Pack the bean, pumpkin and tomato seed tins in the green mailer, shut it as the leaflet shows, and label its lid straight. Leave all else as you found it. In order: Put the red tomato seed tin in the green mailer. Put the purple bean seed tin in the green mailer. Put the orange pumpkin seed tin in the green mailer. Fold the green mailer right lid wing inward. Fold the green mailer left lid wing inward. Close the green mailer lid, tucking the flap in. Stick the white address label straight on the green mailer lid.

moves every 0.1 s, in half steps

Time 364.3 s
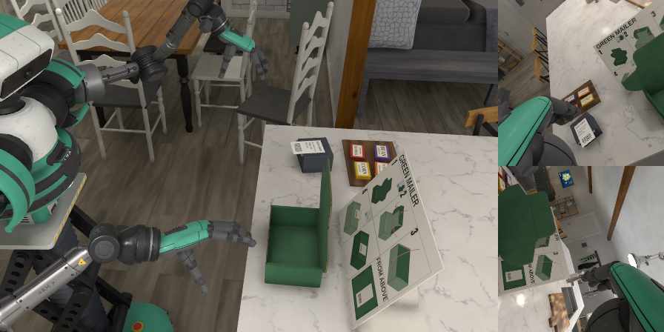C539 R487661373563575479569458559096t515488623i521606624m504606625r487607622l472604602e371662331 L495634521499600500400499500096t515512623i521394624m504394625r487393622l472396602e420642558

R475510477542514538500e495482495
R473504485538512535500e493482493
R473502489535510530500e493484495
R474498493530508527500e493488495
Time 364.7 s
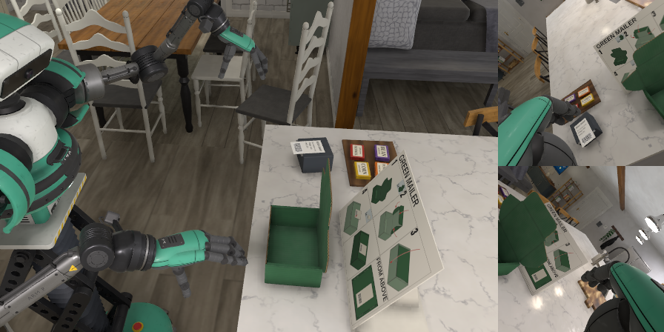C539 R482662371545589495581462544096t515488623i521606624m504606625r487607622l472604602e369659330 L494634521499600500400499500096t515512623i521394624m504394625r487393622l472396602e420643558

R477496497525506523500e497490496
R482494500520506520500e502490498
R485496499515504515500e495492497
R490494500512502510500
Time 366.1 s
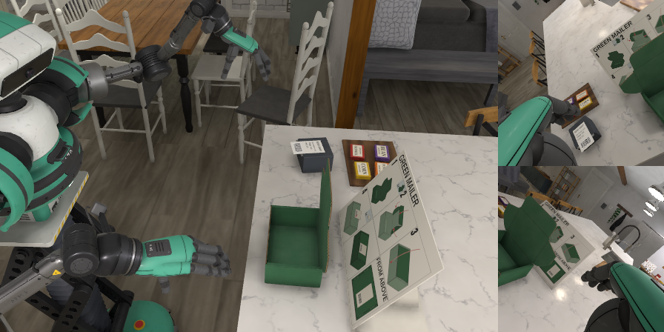C539 R472661370530595510590469529096t515488623i521606624m504606625r487607622l472604602e363657333 L497634518499600500400499504096t515512623i521394624m504394625r487393622l472396602e425643560

B502532455
B503538447
B504544439
B505549432
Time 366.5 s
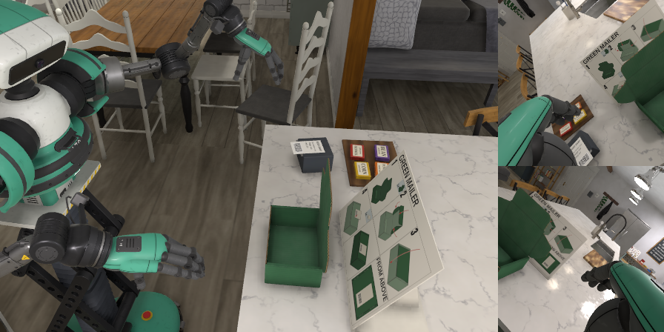C539 R460661370531595505594469516096t515488623i521606624m504606625r487607622l472604602e347657350 L506634514499600500402499519096t515512623i521394624m504394625r487393622l472396602e441643565

B505552427
B505556422
B506558418
B507560416
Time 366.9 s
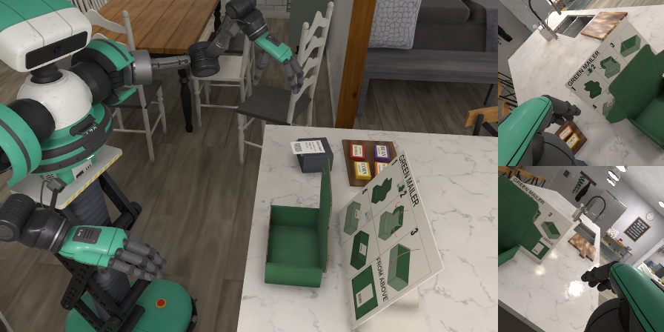C539 R442661373531595498595469495096t515488623i521606624m504606625r487607622l472604602e327657378 L519634503500600500408499540096t515512623i521394624m504394625r487393622l472396602e466642567

B507561415
B507562415
B506560416
B506558419
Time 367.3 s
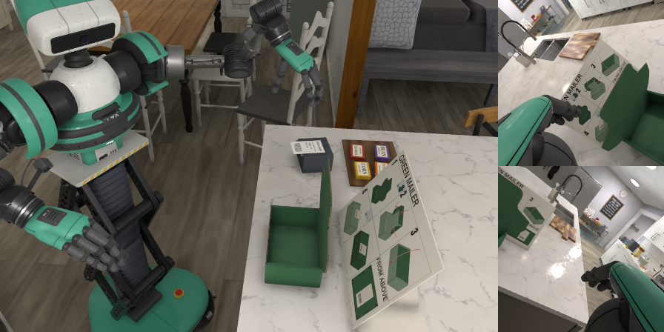C539 R424661381530595490591469472096t515488623i521606624m504606625r487607622l472604602e313657413 L530634489499600500421499561096t515512623i521394624m504394625r487393622l472396602e494642563

B506556422
B505553427
B504548432
B504543439
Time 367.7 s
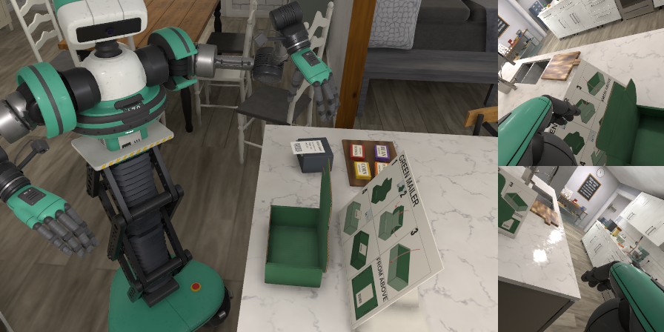C539 R410661392527595484583469453096t515488623i521606624m504606625r487607622l472604602e308657447 L536634474499600500435499576096t515512623i521394624m504394625r487393622l472396602e517642554

B503538447
B502532456
B502526465
B501519474
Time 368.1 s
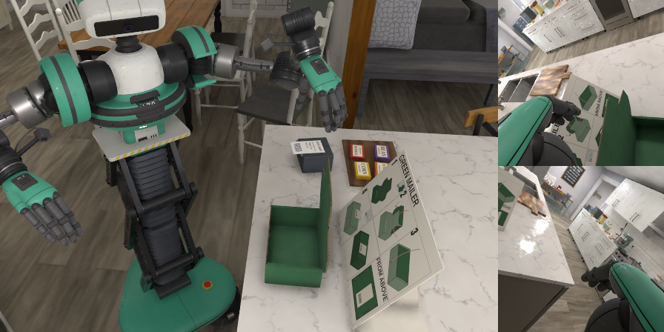C539 R403661399525595481576469444096t515488623i521606624m504606625r487607622l472604602e309657467 L539634465499600501445499584096t515512623i521394624m504394625r487393622l472396602e530642547

B500511484
B500504493
hold
hold
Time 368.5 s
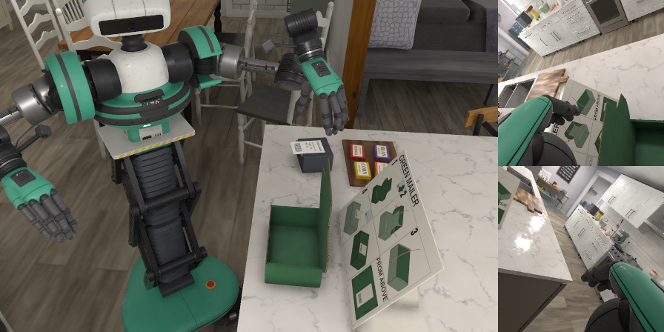C539 R400661401524595480574469441096t515488623i521606624m504606625r487607622l472604602e309657472 L539634462500600501449499586096t515512623i521394624m504394625r487393622l472396602e533642544

hold
hold
hold
hold
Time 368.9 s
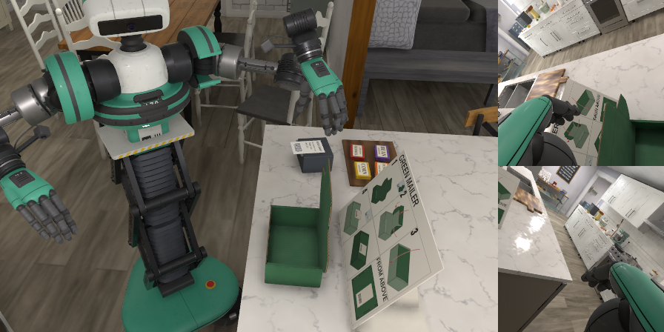C539 R400661401524595480574469441096t515488623i521606624m504606625r487607622l472604602e309657472 L539634462500600501449499586096t515512623i521394624m504394625r487393622l472396602e533643545

Li501500500r500511501l500502501
Li502500500m501500500r500542494l502524507
Li502500500m502500500r502563467l506554496
Lr503550448l507561468
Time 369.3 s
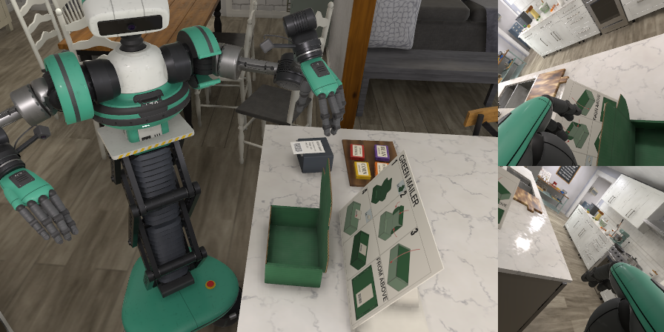C539 R400661401524595480574469441096t515488623i521606624m504606625r487607622l472604602e309657472 L538634462500600501449499586096t515512623i523395624m505394625r488438613l474424609e533643545

Lr502523457l505538455
Ll501510466
Ll500499484
Lr500500498
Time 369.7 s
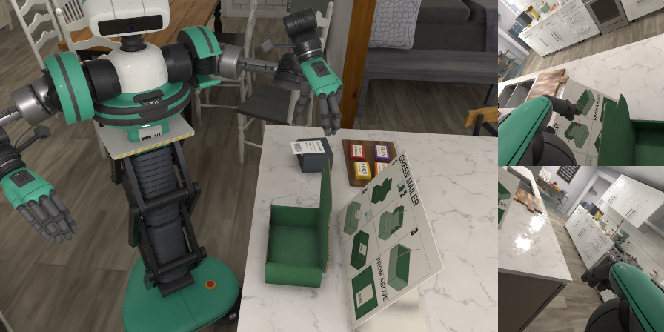C539 R400661401524595480574469441096t515488623i521606624m504606625r487607622l472604602e309657472 L539634462500600501449499586096t515512623i523394624m506394625r490461570l478461563e533643545

Lr500499496l501500497
Ri501500500r500489501l500498501
Ri502500500m501500500r500458494l502476507 Lr500500498
Ri502500500m502500500r502437467l506446496 Lr500500499
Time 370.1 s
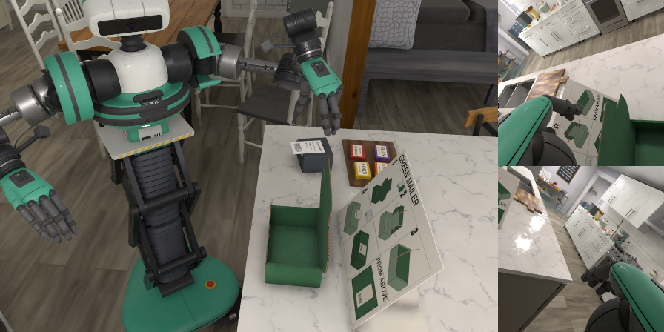C539 R400661401524595480574469441096t515488623i522605624m504606625r487590622l472597606e309657472 L538634462500600501449499586096t515512623i523394624m506394625r490460567l479461560e533643545

Rr503450448l507439468
Rr502477457l505462455
Rl501490466
Rl500501484
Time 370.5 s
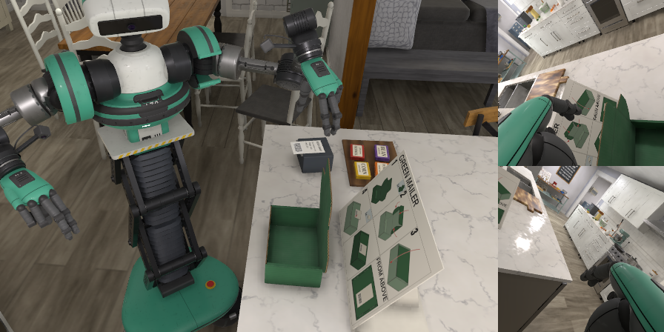C539 R400661401524595480574469441096t515488623i523606624m506606625r490539571l479538566e309657472 L538634462500600501449499586096t515512623i523394624m506394625r490460566l479461560e533643545

Rr500500498 Li501502501
Rr500501496l501500497 L508510513500496500500t500494501i501509501m500506500
L520528534500492500500t500489501i500514501m500512500
L534548561500486500500t500489501i500512500m500512500
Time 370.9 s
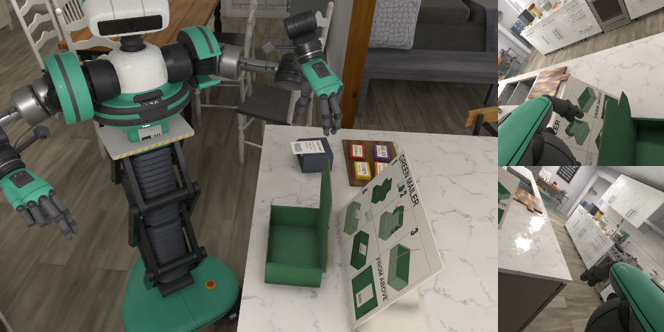C539 R400661401524595480574469441096t515488623i523606624m506606625r490540567l479539560e309657472 L540637465500600501446499584089t515506624i524404626m506400625r490460566l479461560e534644548

L546562580500482500500t500488500i500509500m500512500
L553570591500480500500t500494500i500504500m500505500
L554574593500480500500t500495500m500505500
L553576595500478500500t500495500i500502500r500500499l500500499
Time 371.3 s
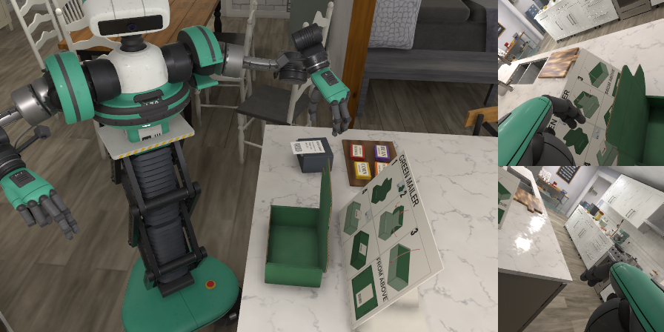C539 R400661401524595480574469441096t515488623i523606624m506606625r490540567l479539560e309657472 L550651482500600500435500576070t515496624i524412626m506410625r490460566l479461560e536651571

L553576595502478501500t500487500i500506500m500506500r500500497l500500498
L553576595502478501500t500497500i500501500m500502500r500500499l500500499
L554576593499478502500t500503500i500498500m501500500r500500501l500500501
L554574593500478500500l500500501e443384607
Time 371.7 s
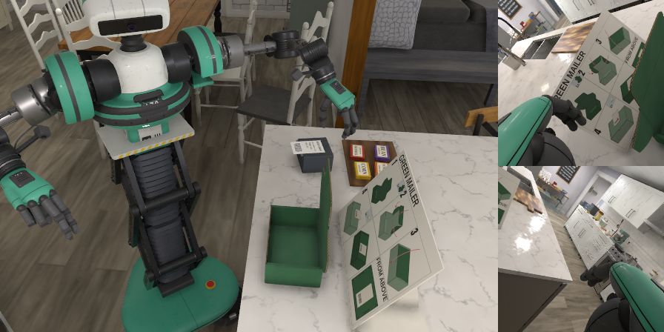C539 R400661401524595480574469441096t515488623i523606624m506606625r490540567l479539560e309657472 L562667502500600500424500565061t515490624i524414626m506414625r490460565l479461559e529638600

L553574595500478500500
L555574596500476500500m500499500
L557578596500476500500
L558578595500478500500
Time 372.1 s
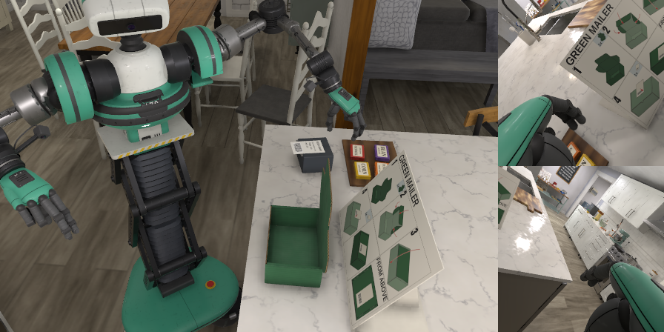C539 R400661401524595480574469441096t515488623i523606624m506606625r490540567l479539560e309657472 L573683521500600500415500552066t515494624i524413626m507413625r490460566l478461560e519621612

L555576596500478500500
L555576596500478500500
L555576596500478500500
L554576593500478500500
